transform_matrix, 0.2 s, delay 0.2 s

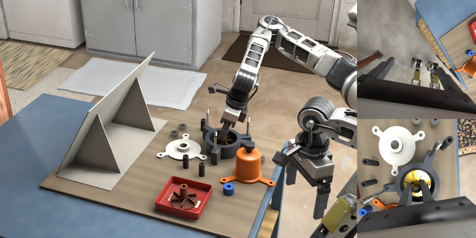R 413 -299 74, 23 -16 -96, -56 -83 0, 22. L 433 213 233, 0 0 -100, 0 -100 0, 110. Base. Camera 949 946 963, -25 -81 -52, -95 30 -1
right matrix: 0.793 -0.564 0.232 0.413 -0.541 -0.826 -0.158 -0.299 0.281 -0.001 -0.960 0.074; gripper: 0.022
left matrix: 1.000 0.001 0.001 0.433 0.001 -1.000 -0.001 0.213 0.001 0.001 -1.000 0.233; gripper: 0.110
base: 0.000 0.000 0.000

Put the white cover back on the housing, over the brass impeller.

right matrix: 0.795 -0.563 0.226 0.414 -0.541 -0.826 -0.156 -0.299 0.274 0.002 -0.962 0.079; gripper: 0.040
left matrix: 1.000 0.001 0.001 0.434 0.001 -1.000 0.000 0.213 0.001 0.000 -1.000 0.233
